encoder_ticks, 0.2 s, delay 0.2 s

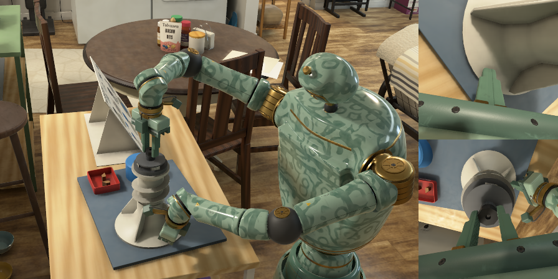R joints 130 44 -102 89 -112 120 -13, 544 -256 291, 0 0 -100, -28 96 0, 29. L joints 89 -5 -94 59 111 -67 32, 541 -155 37, 0 -45 -89, -74 -61 30, 0. Torso joints 232. Base. Camera 1144 951 1126, -48 -72 -51, -85 53 5
3522,2543,885,3062,776,3409,1905,29,3062,1987,977,2719,3306,1289,2409,0,232,0,0,2048

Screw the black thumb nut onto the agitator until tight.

3482,2550,945,3068,719,3454,2505,26,3056,1984,975,2711,3303,1292,2404,0,232,0,0,2048
